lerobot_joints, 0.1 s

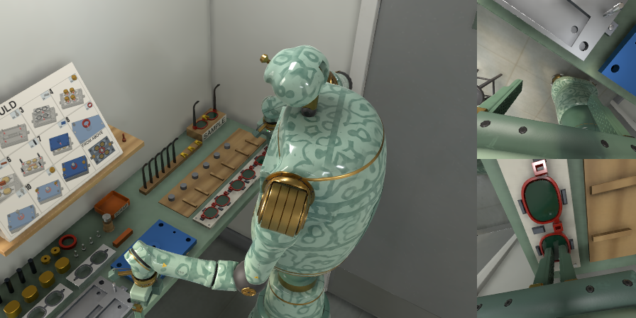R joints -25 60 -4 82 74 -68 -55, 208 -579 850, -3 -11 -99, 95 -31 0, 10. L joints 10 -5 9 97 41 -131 38, 385 265 910, 0 0 -100, 0 -100 0, 110. Torso joints 499. Base. Camera -93 1138 2321, 18 -73 -66, -97 -26 1
{"right_j1.pos": -24.7, "right_j2.pos": 60.2, "right_j3.pos": -4.4, "right_j4.pos": 82.4, "right_j5.pos": 74.5, "right_j6.pos": -67.7, "right_j7.pos": -54.7, "right_grip.pos": 9, "left_j1.pos": 10.0, "left_j2.pos": -5.3, "left_j3.pos": 9.1, "left_j4.pos": 96.9, "left_j5.pos": 41.3, "left_j6.pos": -131.4, "left_j7.pos": 38.0, "left_grip.pos": 100, "t1.pos": 498.6, "forward.pos": 0.0, "left.pos": 0.0, "turn_left.pos": 0.0}

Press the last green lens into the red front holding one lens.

{"right_j1.pos": -22.5, "right_j2.pos": 58.6, "right_j3.pos": -5.8, "right_j4.pos": 80.0, "right_j5.pos": 73.7, "right_j6.pos": -67.2, "right_j7.pos": -56.2, "right_grip.pos": 9, "left_j1.pos": 10.2, "left_j2.pos": -5.5, "left_j3.pos": 8.9, "left_j4.pos": 96.8, "left_j5.pos": 41.1, "left_j6.pos": -131.7, "left_j7.pos": 38.3, "left_grip.pos": 100, "t1.pos": 497.7, "forward.pos": 0.1, "left.pos": -0.1, "turn_left.pos": 0.0}
